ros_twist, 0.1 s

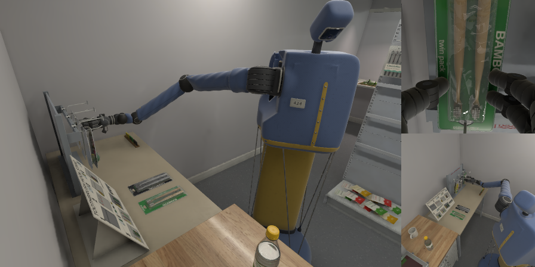R 242 -1277 1038, 79 -61 6, 61 79 2, 51, tips 0 -37 176, 15 36 178, -15 36 178. Base. Camera 1246 -245 1582, -87 -23 -43, -26 96 2

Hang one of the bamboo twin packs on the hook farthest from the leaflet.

twist: {linear: {x: 0.000, y: 0.000, z: 0.000}, angular: {x: 0.00, y: 0.00, z: 0.00}}
gripper: {position: 0.036}
thumb: {thumb_x: 0.000, thumb_y: -0.024, thumb_z: 0.010}
index: {index_x: 0.000, index_y: 0.019, index_z: 0.009}
middle: {middle_x: 0.000, middle_y: 0.018, middle_z: 0.009}
cmd_vel: {linear: {x: 0.000, y: 0.000}, angular: {z: 0.00}}
